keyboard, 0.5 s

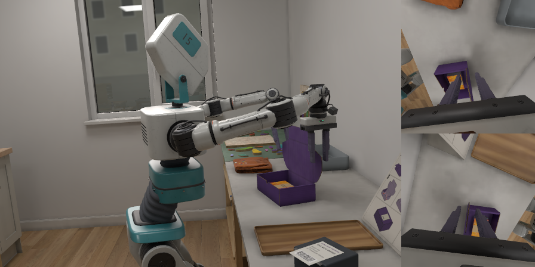R 436 375 1419, 1 100 0, -97 1 -22, 44. L 365 386 1720, 9 92 -38, 97 0 23, 44. Base. Camera 559, -1 17 99, 100 7 0

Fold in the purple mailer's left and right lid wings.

R> f1 x44 L> x43
